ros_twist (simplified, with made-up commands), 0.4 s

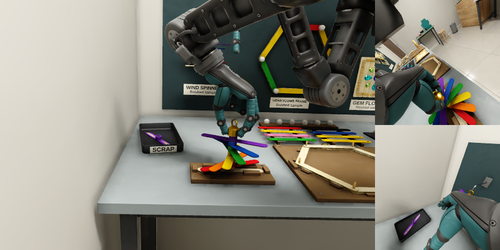R 466 -158 268, 29 26 -92, 67 -74 0, 96, tips 15 -12 123, 21 106 124, 4 106 125, -13 107 122. L 454 74 110, -1 -1 -100, 99 -15 -1, 18, tips 15 -30 124, 24 -62 125, 6 -63 125, -10 -43 56. Camera 571 639 300, -3 -95 -31, -100 2 3

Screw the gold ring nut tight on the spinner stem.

right_twist: {linear: {x: 0.000, y: 0.000, z: 0.000}, angular: {x: 0.00, y: 0.00, z: 0.00}}
right_gripper: {position: 0.096}
right_thumb: {thumb_x: 0.000, thumb_y: 0.000, thumb_z: 0.000}
right_index: {index_x: 0.000, index_y: 0.000, index_z: 0.000}
right_middle: {middle_x: 0.000, middle_y: 0.000, middle_z: 0.000}
right_ring: {ring_x: 0.000, ring_y: 0.000, ring_z: 0.000}
left_twist: {linear: {x: -0.001, y: 0.000, z: 0.000}, angular: {x: 0.01, y: 0.00, z: -0.43}}
left_gripper: {position: 0.026}
left_thumb: {thumb_x: -0.001, thumb_y: 0.033, thumb_z: 0.006}
left_index: {index_x: 0.003, index_y: -0.027, index_z: 0.002}
left_middle: {middle_x: 0.000, middle_y: -0.026, middle_z: 0.005}
left_ring: {ring_x: 0.000, ring_y: 0.000, ring_z: 0.000}
